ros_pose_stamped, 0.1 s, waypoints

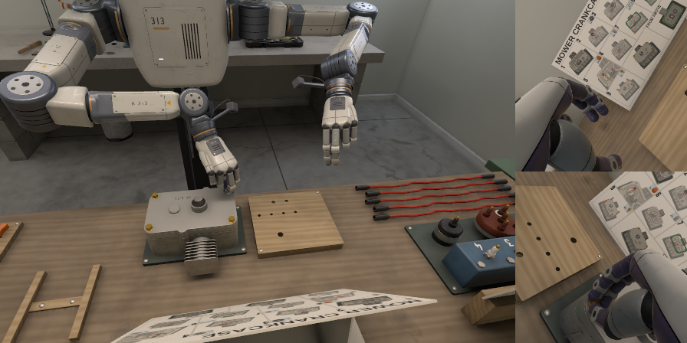R 455 100 116, 4 3 -100, 88 47 5, 0, tips 16 41 122, 24 57 125, 6 54 124, -10 43 56, -23 42 51. L 489 360 219, 32 10 -94, -86 44 -25, 50, tips 15 -15 124, 24 -79 126, 6 -79 125, -10 -40 66, -21 -39 60. Base. Camera 991 80 604, -76 14 -63, 16 99 3
right_pose: {position: {x: 0.4550, y: 0.1002, z: 0.1160}, orientation: {x: 0.513, y: 0.858, z: 0.023, w: 0.009}}
right_gripper: {position: 0.0000}
right_thumb: {thumb_x: 0.0157, thumb_y: 0.0413, thumb_z: 0.1224}
right_index: {index_x: 0.0236, index_y: 0.0566, index_z: 0.1248}
right_middle: {middle_x: 0.0059, middle_y: 0.0544, middle_z: 0.1241}
right_ring: {ring_x: -0.0096, ring_y: 0.0427, ring_z: 0.0556}
right_little: {little_x: -0.0228, little_y: 0.0421, little_z: 0.0513}
left_pose: {position: {x: 0.4887, y: 0.3597, z: 0.2186}, orientation: {x: -0.529, y: 0.831, z: -0.045, w: 0.165}}
left_gripper: {position: 0.0497}
left_thumb: {thumb_x: 0.0146, thumb_y: -0.0146, thumb_z: 0.1244}
left_index: {index_x: 0.0235, index_y: -0.0793, index_z: 0.1256}
left_middle: {middle_x: 0.0061, middle_y: -0.0793, middle_z: 0.1254}
left_ring: {ring_x: -0.0096, ring_y: -0.0404, ring_z: 0.0660}
left_little: {little_x: -0.0213, little_y: -0.0392, little_z: 0.0595}
base: {forward: 0.0000, left: 0.0000, turn_left: 0.000}

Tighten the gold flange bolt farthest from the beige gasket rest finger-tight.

right_pose: {position: {x: 0.4566, y: 0.1026, z: 0.1120}, orientation: {x: 0.690, y: 0.724, z: 0.019, w: 0.018}}
right_thumb: {thumb_x: 0.0157, thumb_y: 0.0452, thumb_z: 0.1214}
right_index: {index_x: 0.0228, index_y: 0.0548, index_z: 0.1243}
right_middle: {middle_x: 0.0065, middle_y: 0.0549, middle_z: 0.1235}
right_ring: {ring_x: -0.0098, ring_y: 0.0429, ring_z: 0.0554}
right_little: {little_x: -0.0223, little_y: 0.0421, little_z: 0.0513}
left_pose: {position: {x: 0.4905, y: 0.3609, z: 0.2174}, orientation: {x: -0.530, y: 0.830, z: -0.043, w: 0.165}}
left_gripper: {position: 0.0498}
left_thumb: {thumb_x: 0.0146, thumb_y: -0.0147, thumb_z: 0.1244}
left_index: {index_x: 0.0235, index_y: -0.0795, index_z: 0.1256}
left_middle: {middle_x: 0.0060, middle_y: -0.0798, middle_z: 0.1253}
left_ring: {ring_x: -0.0099, ring_y: -0.0401, ring_z: 0.0654}
left_little: {little_x: -0.0211, little_y: -0.0390, little_z: 0.0595}
base: {forward: 0.0000, left: -0.0002, turn_left: 0.000}
